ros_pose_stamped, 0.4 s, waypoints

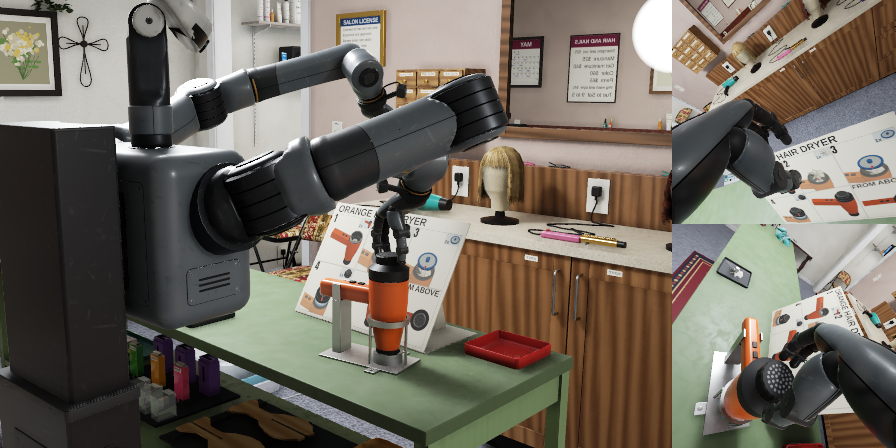R 542 -74 1052, 1 -1 -100, 43 90 -1, 65, tips 17 6 124, 27 87 125, 6 88 125, -13 40 67. L 711 62 1219, 0 0 -100, -98 -21 0, 21, tips 17 -20 124, 26 -72 125, 6 -44 75, -13 -40 67. Base. Camera -611 -954 1373, 73 66 -18, 67 -75 0
right_pose: {position: {x: 0.5422, y: -0.0740, z: 1.0521}, orientation: {x: 0.220, y: 0.976, z: -0.004, w: 0.006}}
right_gripper: {position: 0.0646}
right_thumb: {thumb_x: 0.0165, thumb_y: 0.0065, thumb_z: 0.1238}
right_index: {index_x: 0.0272, index_y: 0.0872, index_z: 0.1249}
right_middle: {middle_x: 0.0056, middle_y: 0.0879, middle_z: 0.1251}
right_ring: {ring_x: -0.0131, ring_y: 0.0405, ring_z: 0.0666}
left_pose: {position: {x: 0.7106, y: 0.0625, z: 1.2189}, orientation: {x: 0.778, y: -0.628, z: 0.000, w: 0.001}}
left_gripper: {position: 0.0213}
left_thumb: {thumb_x: 0.0171, thumb_y: -0.0203, thumb_z: 0.1236}
left_index: {index_x: 0.0258, index_y: -0.0722, index_z: 0.1250}
left_middle: {middle_x: 0.0056, middle_y: -0.0439, middle_z: 0.0753}
left_ring: {ring_x: -0.0131, ring_y: -0.0403, ring_z: 0.0671}
base: {forward: 0.0000, left: 0.0000, turn_left: 0.000}

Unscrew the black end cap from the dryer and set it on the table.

right_pose: {position: {x: 0.5418, y: -0.0733, z: 1.0524}, orientation: {x: 0.460, y: 0.888, z: -0.001, w: 0.006}}
right_thumb: {thumb_x: 0.0164, thumb_y: 0.0066, thumb_z: 0.1238}
right_index: {index_x: 0.0275, index_y: 0.0875, index_z: 0.1249}
right_middle: {middle_x: 0.0056, middle_y: 0.0877, middle_z: 0.1251}
right_ring: {ring_x: -0.0133, ring_y: 0.0405, ring_z: 0.0667}
left_pose: {position: {x: 0.7107, y: 0.0630, z: 1.2184}, orientation: {x: 0.773, y: -0.634, z: 0.000, w: 0.001}}
left_gripper: {position: 0.0215}
left_thumb: {thumb_x: 0.0171, thumb_y: -0.0201, thumb_z: 0.1235}
left_index: {index_x: 0.0260, index_y: -0.0724, index_z: 0.1251}
left_middle: {middle_x: 0.0056, middle_y: -0.0432, middle_z: 0.0748}
left_ring: {ring_x: -0.0130, ring_y: -0.0402, ring_z: 0.0666}
base: {forward: 0.0000, left: 0.0000, turn_left: 0.001}
